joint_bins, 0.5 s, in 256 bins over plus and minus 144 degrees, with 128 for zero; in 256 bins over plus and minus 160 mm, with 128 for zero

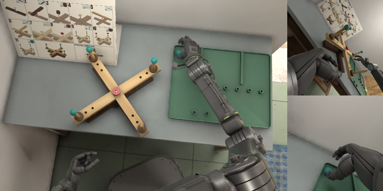R joints 4 26 -8 79 -2 -31 60, 555 -360 58, 38 15 -91, 79 -56 24, 44, tips 13 11 105, 20 68 106, 6 67 105, -8 34 56, -18 33 50. L joints -29 35 -19 101 132 -32 -12, 288 110 107, 1 -100 1, -91 0 41, 8, tips 12 -25 105, 13 -54 106, 6 -37 62, -8 -33 55, -18 -33 50. Torso joints 856. Base. Camera 187 -37 1130, 23 -10 -97, -40 -92 0

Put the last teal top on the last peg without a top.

130 125 128 120 125 134 128 82 128 133 128 127 124 128 128 125 128 128 128 128 128 128 128 128 128 128 128 128 128 128 25 128 128 128 128 128 128 128 128 128 128 128 128 128 128 128 128 128 128 128
